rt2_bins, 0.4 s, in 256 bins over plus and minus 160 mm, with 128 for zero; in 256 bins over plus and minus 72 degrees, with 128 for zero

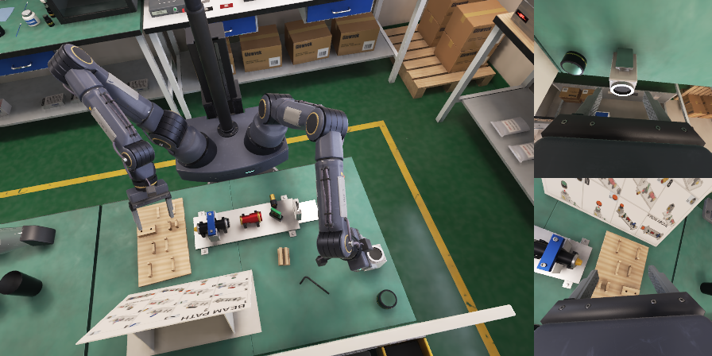R 392 -261 175, 54 -10 -84, 36 -87 34, 90. L 616 364 125, -1 58 -82, -100 -2 0, 74. Base. Camera 820 74 1049, -50 4 -87, 18 98 -6

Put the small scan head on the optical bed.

0 128 128 127 128 128 128 46 128 130 125 128 128 128 83 128 128 128
